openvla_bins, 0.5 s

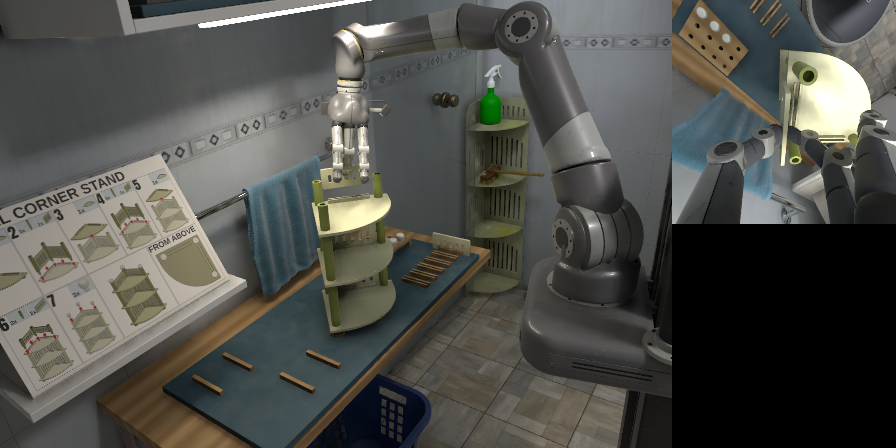R 22 -143 1326, -5 95 32, 12 33 -94, 0, tips 0 -12 175, 30 106 172, 0 11 178, -30 95 176. Base. Camera 802, -9 -90 -42

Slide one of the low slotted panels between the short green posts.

129 131 122 128 128 128 0 128 128 128 128 128 128 128 128 128 128 128 128 128 128 128
